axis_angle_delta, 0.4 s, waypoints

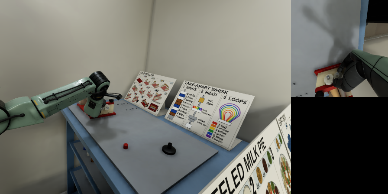R 494 176 73, 63 71 -30, -49 7 -87, 14, tips 20 32 149, 21 77 150, 8 54 76, -13 51 67. Base. Camera 123 -541 370, 68 69 -25, 73 -68 13

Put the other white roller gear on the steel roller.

position: 0.0 0.0 0.0; gripper: 1.6; thumb: 0.0 -0.1 0.0; index: 0.0 0.1 0.0; middle: 0.0 0.0 0.0; ring: 0.0 0.0 0.0
base: 0.0 0.0 0.0
